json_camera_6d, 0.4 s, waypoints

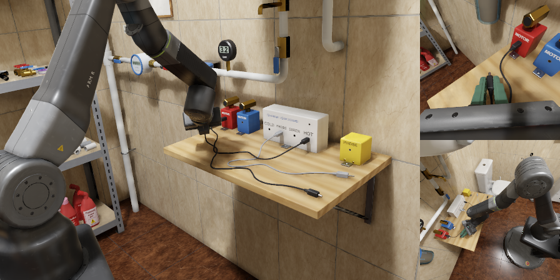R -20 -38 1181, 4 26 96, 99 -15 0, 12. Base. Camera 445, -8 -93 -37
{"arm": {"position": [-0.020, -0.038, 1.181], "rotation": [-0.142, -0.953, 0.267, 0.989, -0.147, 0.001], "gripper": 0.012}, "base": [0.000, 0.000, 0.000]}

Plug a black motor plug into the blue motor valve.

{"arm": {"position": [0.035, -0.049, 1.191], "rotation": [0.150, -0.965, 0.217, 0.898, 0.041, -0.438], "gripper": 0.000}, "base": [0.000, 0.000, 0.000]}
